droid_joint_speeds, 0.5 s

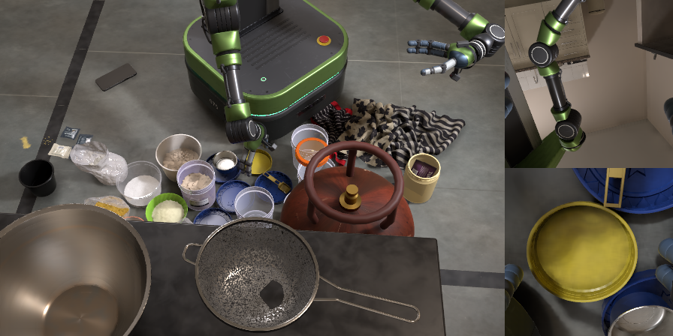R joints 29 -9 61 26 -85 32, 255 -262 49, 0 0 -100, 32 -95 0, 110, tips 0 -64 146, 12 63 147, -12 63 147. L joints 12 32 41 96 -101 152, 541 112 471, -59 -81 -1, 78 -57 26, 126, tips 0 72 145, 12 -71 147, -12 -71 147. Torso joints 146. Camera 1228 -1002 1708, -47 35 -81, 64 77 -4

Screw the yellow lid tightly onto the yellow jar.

[-0.02, 0.03, -0.12, 0.06, 0.11, 0.03, 0.11, 0.000, 0.000, 0.000, 0.000, 0.000, 0.000, 0.000, 0.000, 0.000, 0.00, 0.00, 0.00, 0.00, 0.00, 0.00, 0.00, 0.000, 0.000, 0.000, 0.000, 0.000, 0.000, 0.000, 0.000, 0.000, 0.000]
